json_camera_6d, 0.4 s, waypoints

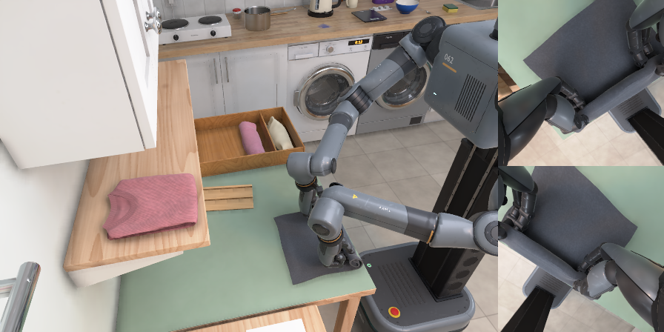R 253 149 1120, 82 35 44, -55 71 45, 4, tips 17 36 123, 25 58 124, 6 56 123, -14 43 56. L 280 250 997, 81 31 50, 55 -71 -45, 5, tips 16 -35 123, 24 -57 124, 6 -56 123, -14 -43 56. Base. Camera 1699, -5 -77 -64
{"right": {"position": [0.253, 0.149, 1.120], "rotation": [0.154, 0.613, -0.775, -0.547, 0.706, 0.450], "gripper": 0.004, "thumb": [0.017, 0.036, 0.123], "index": [0.025, 0.058, 0.124], "middle": [0.006, 0.056, 0.123], "ring": [-0.014, 0.043, 0.056]}, "left": {"position": [0.280, 0.250, 0.997], "rotation": [-0.212, -0.635, 0.743, 0.550, -0.706, -0.446], "gripper": 0.005, "thumb": [0.016, -0.035, 0.123], "index": [0.024, -0.057, 0.124], "middle": [0.006, -0.056, 0.123], "ring": [-0.014, -0.043, 0.056]}, "base": [0.000, 0.000, 0.000]}

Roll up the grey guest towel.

{"right": {"position": [0.251, 0.147, 1.118], "rotation": [0.146, 0.610, -0.779, -0.585, 0.688, 0.429], "gripper": 0.011, "thumb": [0.017, 0.032, 0.123], "index": [0.024, 0.062, 0.124], "middle": [0.006, 0.061, 0.124], "ring": [-0.014, 0.041, 0.064]}, "left": {"position": [0.279, 0.249, 0.995], "rotation": [-0.211, -0.638, 0.740, 0.585, -0.689, -0.428], "gripper": 0.011, "thumb": [0.017, -0.032, 0.123], "index": [0.024, -0.061, 0.125], "middle": [0.006, -0.062, 0.125], "ring": [-0.013, -0.041, 0.064]}, "base": [0.000, 0.000, 0.000]}
